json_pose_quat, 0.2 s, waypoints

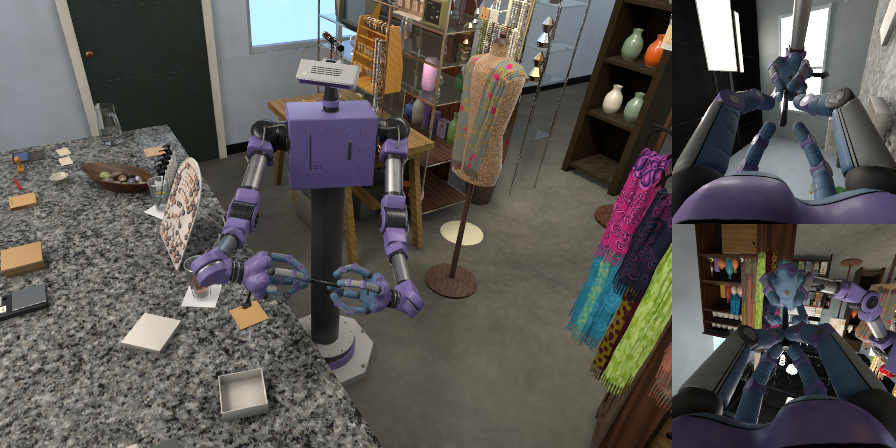R 736 -183 259, -5 95 -30, -79 14 59, 8, tips 0 -12 179, 15 0 179, 0 15 178, -12 0 178. L 725 -78 216, 5 -90 43, -60 -37 -71, 44, tips 0 32 179, 31 0 178, 0 -32 179, -33 0 179. Camera 1825 -284 1209, -81 14 -57, 16 99 3
{"right": {"position": [0.736, -0.183, 0.259], "rotation": [0.243, -0.371, 0.715, 0.541], "gripper": 0.008, "thumb": [0.000, -0.012, 0.179], "index": [0.015, 0.000, 0.179], "middle": [0.000, 0.015, 0.178], "ring": [-0.012, 0.000, 0.178]}, "left": {"position": [0.725, -0.078, 0.216], "rotation": [0.253, 0.190, -0.502, 0.805], "gripper": 0.044, "thumb": [0.000, 0.032, 0.179], "index": [0.031, 0.000, 0.178], "middle": [0.000, -0.032, 0.179], "ring": [-0.033, 0.000, 0.179]}}

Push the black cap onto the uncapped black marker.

{"right": {"position": [0.737, -0.196, 0.266], "gripper": 0.000, "thumb": [0.000, -0.002, 0.173], "index": [0.000, 0.000, 0.170], "middle": [0.000, 0.001, 0.170], "ring": [0.002, 0.000, 0.170]}, "left": {"position": [0.724, -0.063, 0.210], "gripper": 0.045, "index": [0.032, 0.000, 0.178], "middle": [0.000, -0.033, 0.178], "ring": [-0.031, 0.000, 0.179]}}
